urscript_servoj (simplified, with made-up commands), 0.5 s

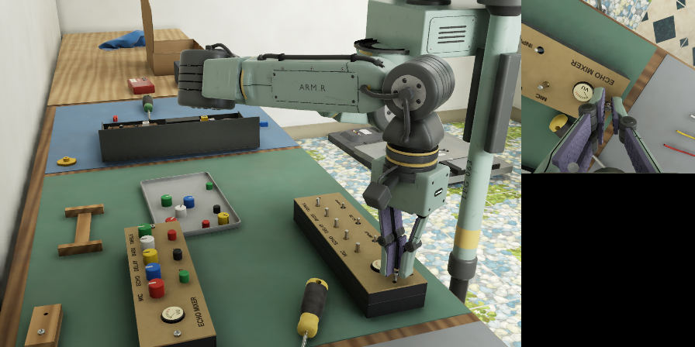R joints -1 100 -75 125 107 -96 -79, 385 343 77, 0 0 -100, -45 89 0, 8. Torso joints 562. Base. Camera 754 891 487, -27 -88 -40, -95 30 -1
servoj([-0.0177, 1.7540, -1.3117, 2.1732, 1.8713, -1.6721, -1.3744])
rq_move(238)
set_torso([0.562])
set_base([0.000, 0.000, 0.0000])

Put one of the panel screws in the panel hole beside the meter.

servoj([-0.0162, 1.7389, -1.3321, 2.1859, 1.8476, -1.6611, -1.3694])
rq_move(254)
